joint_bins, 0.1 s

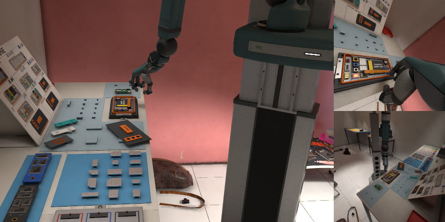R joints 104 62 110 -29 0, -51 -509 58, 0 -1 -100, -24 -97 1, 18, tips 17 24 107, 17 70 108, 6 44 74. Torso joints 803. Base. Camera 1083 179 527, -83 -42 -38, -46 89 3

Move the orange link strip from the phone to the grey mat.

128 128 128 128 128 47 128 128 128 128 128 128 128 128 128 128 105 127 141
